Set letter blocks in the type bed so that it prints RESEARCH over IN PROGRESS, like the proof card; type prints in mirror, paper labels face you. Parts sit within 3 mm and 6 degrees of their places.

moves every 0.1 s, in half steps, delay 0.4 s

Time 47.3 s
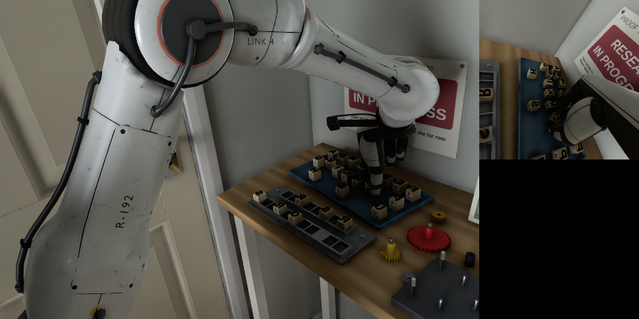C527 R563613429500600499512501599014t521542677i522591678m509562606r486557594l469555585e487505342

Rt501514496i502487496
Rm500500495r500500496l501501496
Rt501512497m500500495r500500496l501501496
Rr500500496
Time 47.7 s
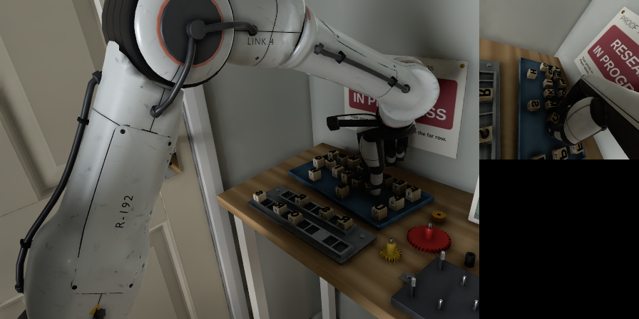C527 R563613429500600499512501599010t521543677i522586678m509562606r486557594l469555585e487505342

Rm500500496r500501496l500501497
Rm500500496r500501496l500501497
hold
R498492498m500500496r500501496l500501497
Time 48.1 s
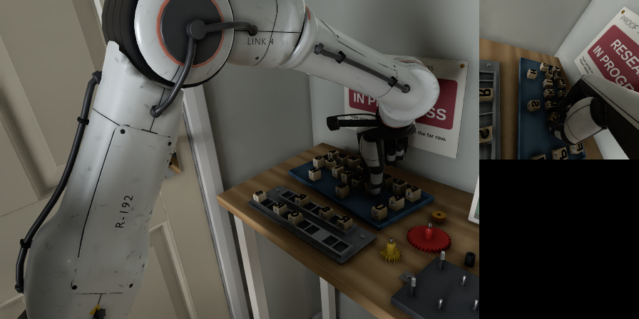C527 R563613429500600499512501599007t521545676i523585678m509562599r486557589l470557580e487505342

R498484498m500500496l500501497
R500470498
R500458498m500501497r499502498
R496454500500502500500
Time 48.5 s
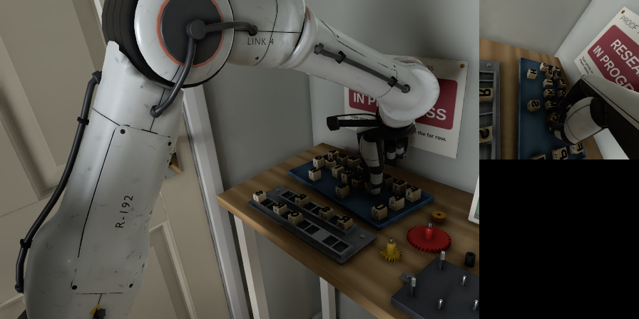C527 R563613429500600499512501599008t521545676i523585678m510562594r486558584l470558576e487505342

R490460503500508500500
R473472509500520500500
R453486511500536500500
R441494513500542500500
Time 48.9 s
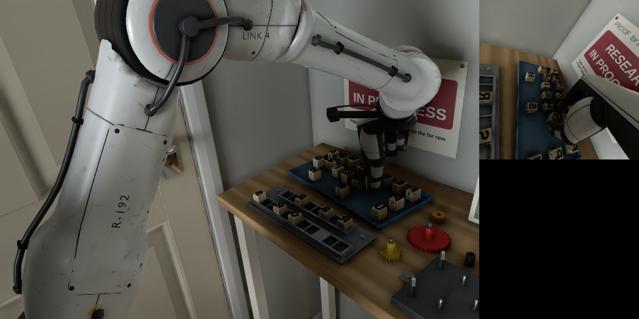C527 R563607429500600499512501599008t521545676i523585678m510562590r486559581l469559573e485504341

R439496509500538500500
R442498503498534498500
R442498501498532498500
R442498499500530500500
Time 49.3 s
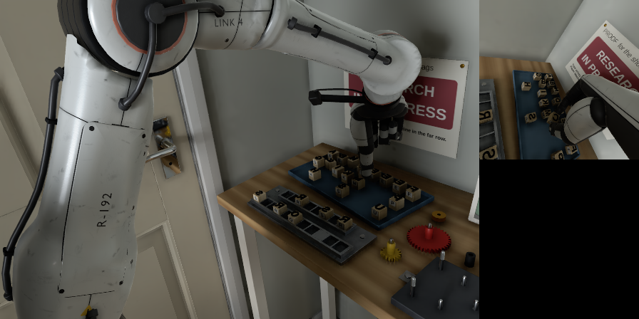C527 R558601431500600499527501596008t521545676i523585678m510563589r486560580l469559573e477500338

R440498495500528500500
R440500493498526500500
R436500490498526500500
R435502488498526500500
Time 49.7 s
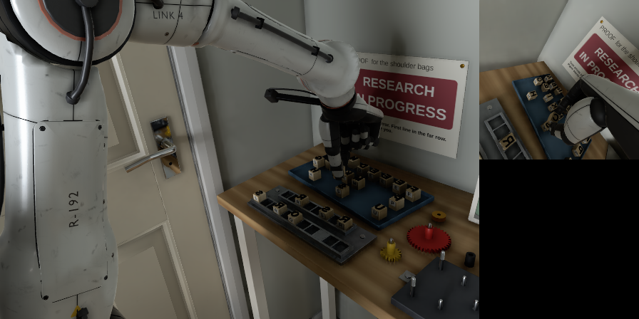C527 R545601432500600499553501585008t521545676i523585678m510563589r486560580l469559573e466496334

R435504486498526500500
R447508489498522500500
R462512492498516500500
R478512495498508502500
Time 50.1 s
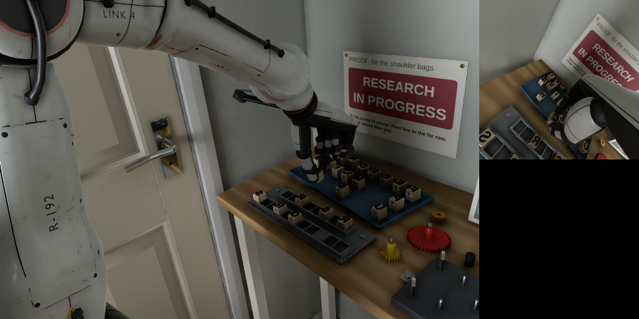C527 R532601431500600499569501572008t521545676i523585678m510563589r486560580l469559573e457493328

R492508498t502513497m500501500r500501499
R500504498
R500502498
hold
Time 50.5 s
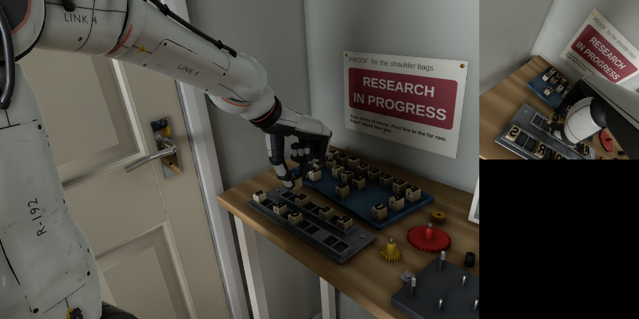C527 R521603429501600499580500559008t521545676i523585678m510563589r486560580l469559573e452492324

hold
R502506498500498500500
R502516498500496500500
R502522498500496500500
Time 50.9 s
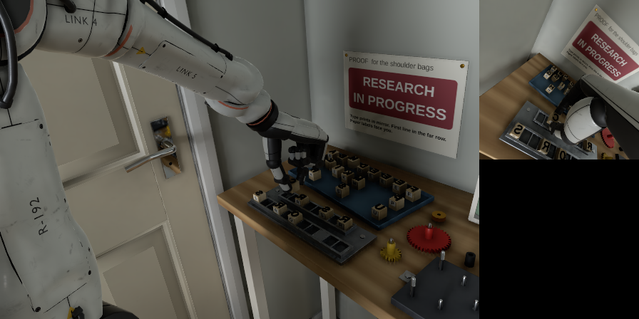C527 R520604429500600499581501559008t521545677i522585678m510564589r486561580l469559573e452492324

R500522498
R500520498
R500516500t502509498i501491498
R500512500t500503499i500497499
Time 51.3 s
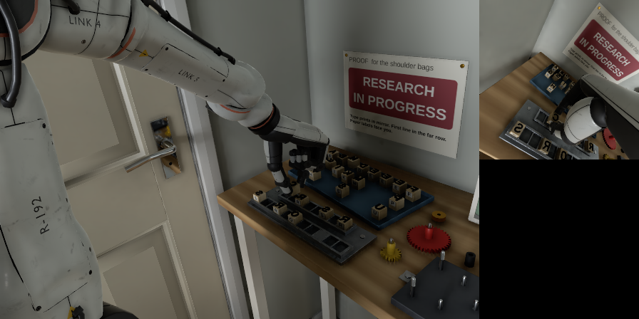C527 R520607429500600498580501560008t521545677i522585678m510564589r486561580l469559572e453492325

R500508498t500499500i500501500
R500504498t500498500
Rt500498500i500502500
Rt500498500i500502500
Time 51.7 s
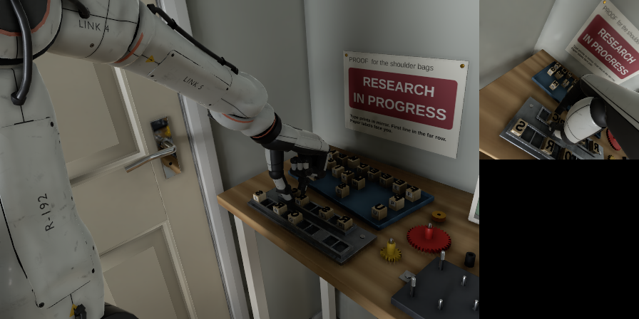C527 R520611429500600498579501561009t522545677i522586678m510564589r486561580l469559572e454493327

Rt500495500i499506500m500499502r500499502l500499502
Ri499508500m499501506r500496505l500499504
Rt500497500m499499506r500497509l500498504
Ri499503500m499498511r500499506l501498508
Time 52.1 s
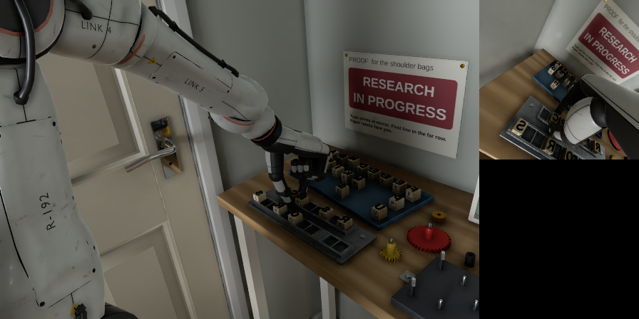C527 R520612429500600499579501561012t521542677i522587678m510564589r486561580l469559572e455493328

R500496498m500498509r500500504
R500488498i500499500m500501506r500500503l500500504
R500478498t500497500i500502500m500500503r500500503l501500502
R500468498m500500503r500500503l501500502
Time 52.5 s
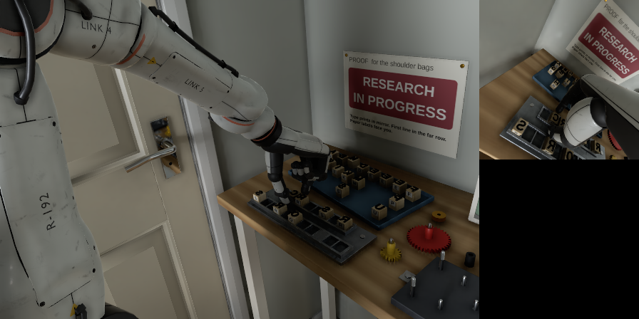C527 R520612429500600499579501561020t521538677i522596678m509563595r486557586l469557577e455493328

R500464502m500500503r500500503
R505466510500502500500m500500502r500500503l500499502
R517474525500506500500
R535484556500512500500r500500501
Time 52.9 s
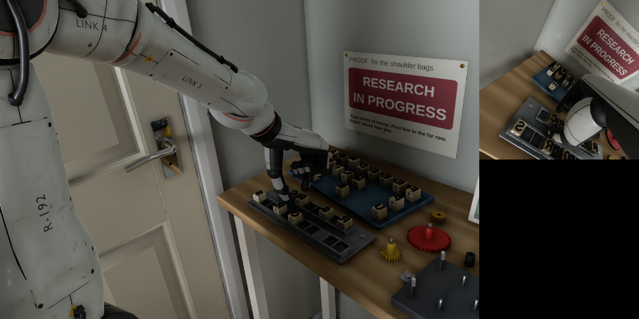C527 R520609429500600499579501561021t521537677i522597678m509562603r486558590l469556582e454493327

R550496581500518500500l501500500
R555504591500520500500
R550508581500518500500
R535510554502512498500
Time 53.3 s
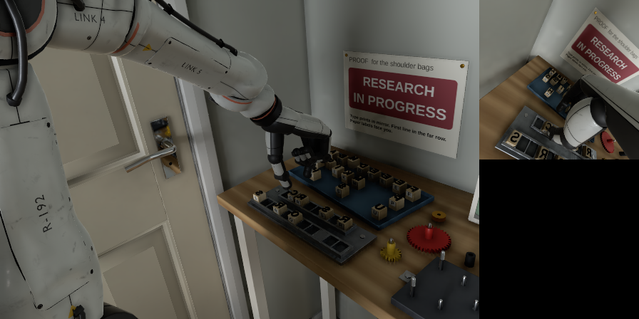C527 R523602433500600499581501558024t521535677i521598678m509562605r486557594l469555585e454493327

R518512529502506496500
R506508508
R500506500
hold
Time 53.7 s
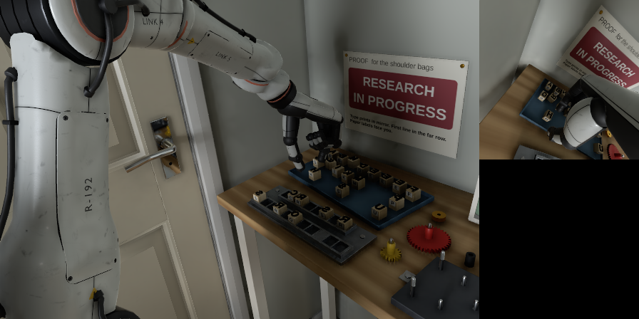C527 R534604451498600498589502546024t521535677i521598678m509562605r486557594l470556585e463498345

hold
R500508498t501502500i500498500
R500518498t500505500i500494500
R500524498t500505500
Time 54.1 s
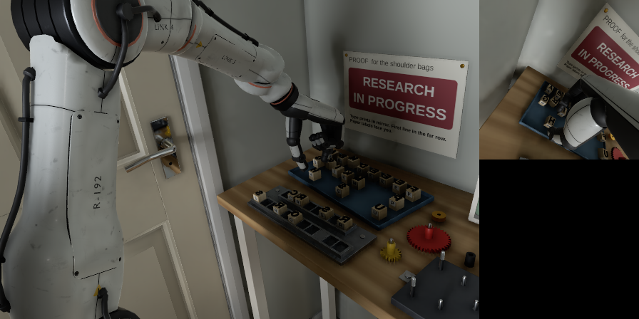C527 R535606453500600498589501545024t521535677i521598678m509562605r486557594l470556585e465500349

R498520498t500507500i500492500
R498516498t500510500i500494500
R500512500t500506500i500494500
Rt500504500i501493500
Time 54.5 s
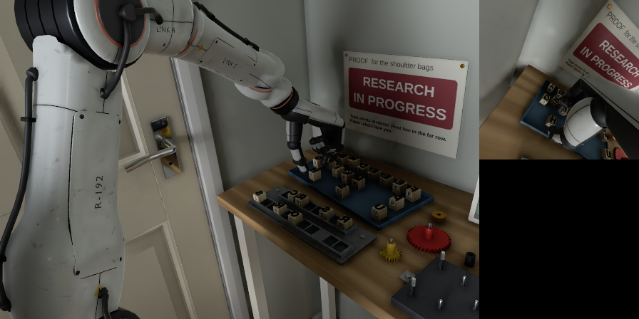C527 R535609453500600498589501545019t521538677i522595678m509562605r486557594l470556585e465501350

Rt500501499i500496499
Rt501507498i501492498m500500497r500500498l500500498
Rt501512496i501489496m500499495r500500496l501500496
R500496498t502513496i502489496r500500496
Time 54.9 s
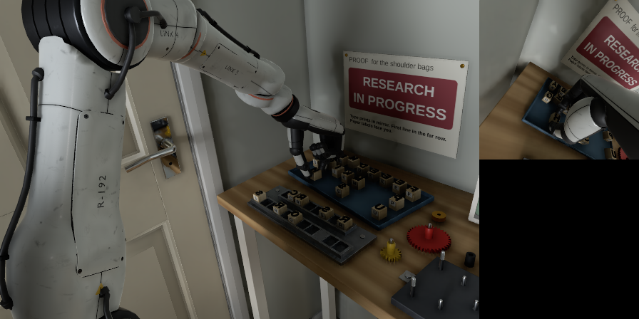C527 R535612454500600499589501545008t521546677i522589679m509562605r486557594l470556585e466502352

R500488498t501514496i502488496m500500495r500500496l501501496
R500478498m500500495r500500496l501501496
R498466498t501513497r500500496
R498458498m500500496r500501496l500501497
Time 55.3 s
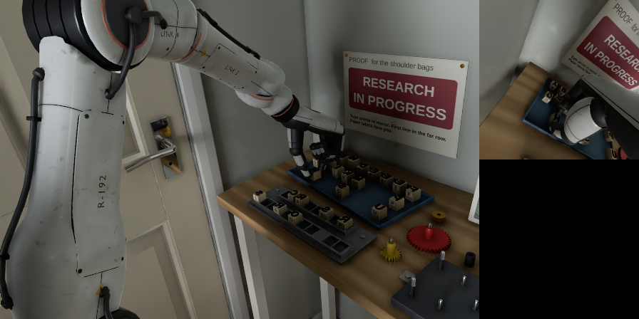C527 R535612453500600499589500545007t521546676i522586678m509561602r486557591l470556582e466502352

R492458492500498500500m500500496r499501496l500501497
R483466481500496500500
R460480458500492502500m500500496r499501496l500501497
R437490438500486502500
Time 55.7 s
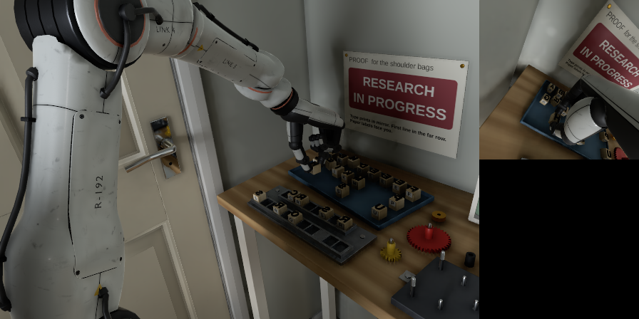C527 R535607453500600499589500545006t521547676i522586678m509561597r486557586l471557578e465501350

R428500428500484500500m500501497r500502498l500501498
R432506430500484500500
R453510451498488502500m500502498r500502499l500501499
R476512473498494504500
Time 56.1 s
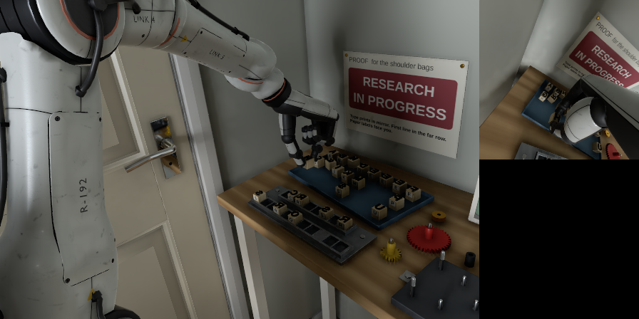C527 R529601447500600499587501549006t521547676i522586678m510562592r486558582l469558574e461497343

R491512489
R498508496
hold
hold
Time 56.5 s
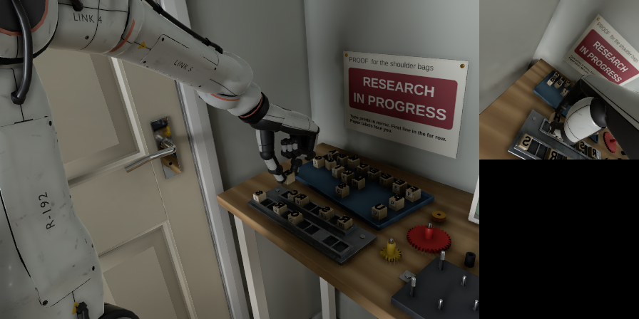C527 R516602435501600499581499558006t521548676i522586678m510563589r486560580l469559573e453493328

hold
R498508498
R498516498500502500500
R498522498500504500500
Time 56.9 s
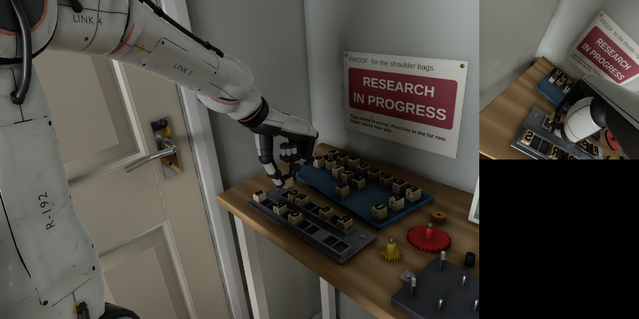C527 R516604434500600499581501558006t521548676i522586678m510564589r486560580l469560572e453493327

R500522498
R500520498
R500518498
R500514498
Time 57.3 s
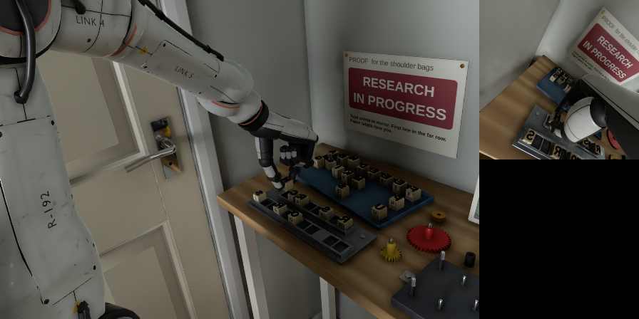C527 R515606434499600499582501557006t521548676i522586678m510564589r486560580l469560572e454493328

R500510498
hold
hold
Rt501509498i501491498
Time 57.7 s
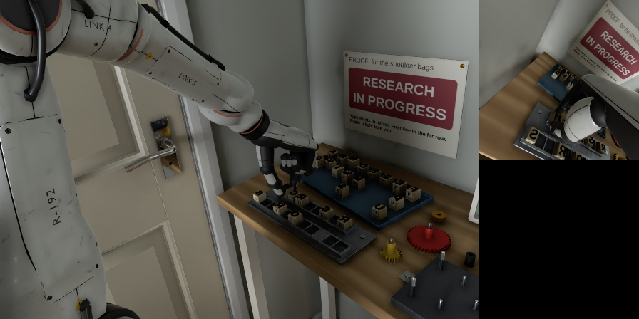C527 R515611434499600499582501557005t521548676i522586678m510564589r486560580l469560572e455493331

Rt500503499i500497499
Rt500500499i500501500
Rt500500499i500501500
Rt500499500i500501500
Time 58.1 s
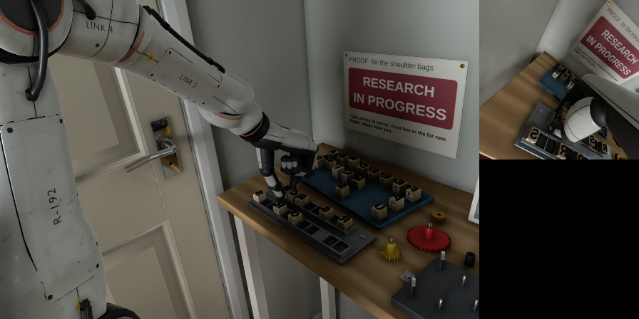C527 R515612434500600499582501557006t521547677i522586678m510564589r486560580l469560572e455493331

Rt501499500i500502500
Rt501494500i500505499m500499502r500499502l500499502
Rt500493500i499508500m500500503r500498506l500500504
Rt500494500i499508500m499498510r500498505l500498505
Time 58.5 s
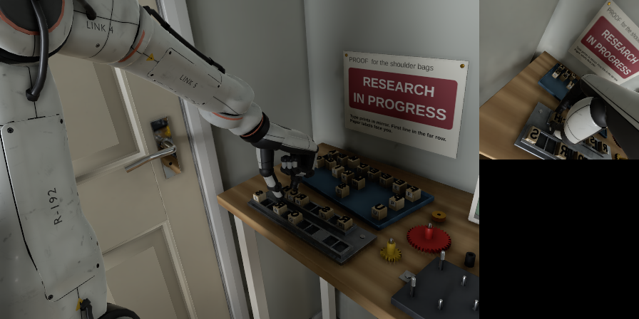C527 R515612434500600499582501557010t521545676i522588678m510564589r486560580l469560572e455493331

Rt500498500i500503500m499499506r500498510l501497508
R500496498i500499500m499499510r500499507
R500490498m500500507r500499506l501500504
R500480498t500496500i500501500m500500507r500500503l501500502
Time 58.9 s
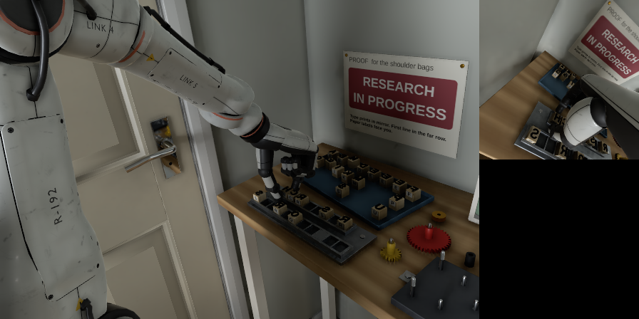C527 R515612434499600499582501557019t521539676i522594678m510563591r486559584l468559575e455494331

R500470498l501500502
R500464500m500501503
R506466506r500500501l500499502
R513472517502502502500m500500501
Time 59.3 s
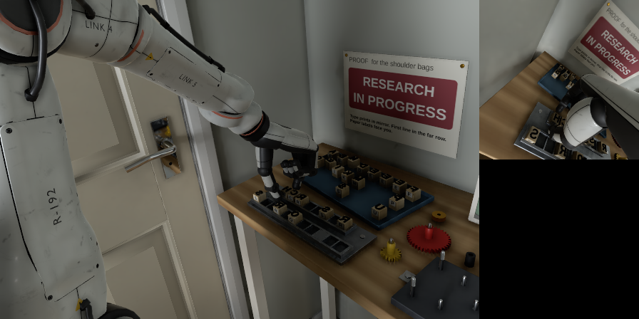C527 R515611434499600499582501557019t521538676i522596678m509561602r486557592l469556582e455493331

R534484542506506504500
R554492569508508504500
R569498590510510505500
R576500600512510505500
